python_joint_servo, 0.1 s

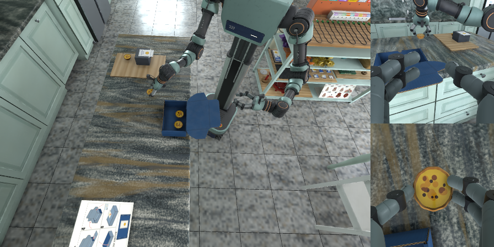R joints 26 1 82 -27 -94 151, 597 -358 1015, 20 -48 -85, -92 -39 0, 44, tips 0 -32 145, 12 27 146, -12 32 146. L joints -6 32 105 114 -73 7, 429 153 1129, 18 -98 -10, -98 -18 -2, 32, tips 0 25 145, 12 -24 146, -12 -24 147. Torso joints 871. Base. Camera 1079 168 1910, -40 -21 -89, -52 85 3
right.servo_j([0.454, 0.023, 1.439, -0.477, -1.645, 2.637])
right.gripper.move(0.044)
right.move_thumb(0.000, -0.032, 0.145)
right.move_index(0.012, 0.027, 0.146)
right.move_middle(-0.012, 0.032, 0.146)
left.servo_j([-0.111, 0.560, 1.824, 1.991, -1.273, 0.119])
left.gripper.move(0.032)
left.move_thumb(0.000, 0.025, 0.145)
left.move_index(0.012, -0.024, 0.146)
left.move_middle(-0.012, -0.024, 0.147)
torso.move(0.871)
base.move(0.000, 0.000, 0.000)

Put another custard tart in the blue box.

right.servo_j([0.509, -0.098, 1.339, -0.590, -1.607, 2.665])
right.gripper.move(0.030)
right.move_thumb(0.000, -0.028, 0.144)
right.move_index(0.012, 0.024, 0.146)
right.move_middle(-0.012, 0.030, 0.146)
left.move_middle(-0.012, -0.023, 0.146)
